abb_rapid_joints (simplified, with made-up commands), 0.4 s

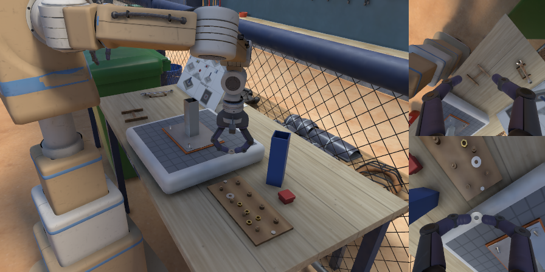R joints 89 49 -112 90 -66 -1 -4, 392 -387 93, 1 0 -100, -69 72 -1, 17, tips 0 -18 130, 0 16 131. L joints 115 53 -105 134 -83 14 23, 293 310 252, 0 0 -100, 84 55 0, 57, tips 0 37 146, 0 -36 146. Torso joints 562. Base. Camera -156 -947 599, 54 68 -50, 78 -62 -1
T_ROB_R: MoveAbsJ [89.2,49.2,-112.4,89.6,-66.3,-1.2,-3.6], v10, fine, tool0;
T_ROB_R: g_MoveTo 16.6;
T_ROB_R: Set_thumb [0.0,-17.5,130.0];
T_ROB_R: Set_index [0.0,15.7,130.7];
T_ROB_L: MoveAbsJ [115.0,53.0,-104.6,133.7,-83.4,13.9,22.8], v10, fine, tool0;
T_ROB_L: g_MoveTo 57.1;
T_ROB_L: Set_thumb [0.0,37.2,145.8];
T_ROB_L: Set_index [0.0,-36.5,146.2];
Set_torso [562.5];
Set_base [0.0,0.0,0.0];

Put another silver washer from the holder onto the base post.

T_ROB_R: MoveAbsJ [89.9,33.8,-110.8,85.8,-68.8,1.0,7.4], v300, fine, tool0;
T_ROB_R: g_MoveTo 2.1;
T_ROB_R: Set_thumb [0.0,-14.1,127.9];
T_ROB_R: Set_index [0.0,11.4,128.4];
T_ROB_L: MoveAbsJ [114.9,53.1,-104.7,133.8,-83.3,13.8,22.9], v10, fine, tool0;
T_ROB_L: Set_thumb [0.0,37.5,145.9];
T_ROB_L: Set_index [0.0,-36.8,146.3];
Set_torso [563.4];
